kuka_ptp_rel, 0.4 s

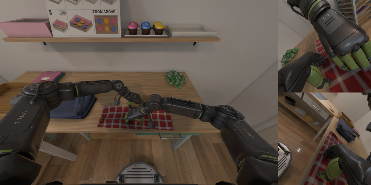R joints 61 29 -82 108 71 -56 -14, 368 29 881, 1 0 -100, 3 100 0, 54, tips 15 12 124, 21 81 125, 4 81 125, -12 82 122, -28 84 109. L joints 83 28 -105 83 115 -44 -52, 482 26 881, 1 1 -100, 4 100 1, 54, tips 15 -12 124, 21 -81 125, 4 -82 125, -12 -82 121, -28 -84 109. Torso joints 457. Base. Head 0 46. Camera 105 0 1427, 70 0 -72, 0 -100 0

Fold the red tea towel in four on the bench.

R: PTP_REL {A1 -0.49, A2 -0.11, A3 -0.25, A4 -0.53, A5 -0.32, A6 0.47, A7 -0.42}
R: GRIP(54.2)
L: PTP_REL {A1 -0.82, A2 -0.16, A3 0.07, A4 -0.57, A5 -0.22, A6 0.26, A7 -0.55}
L: GRIP(54.1)
